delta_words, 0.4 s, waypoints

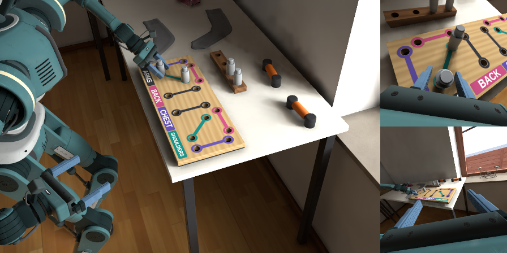R -282 728 615, 68 10 72, 72 5 -69, 110. L -161 938 1310, 66 72 -23, -32 0 -95, 54. Base. Camera 983, -4 69 72, 100 6 0

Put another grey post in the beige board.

R right 0 L right 18 up 65 away 2 ccw 3 B500500500
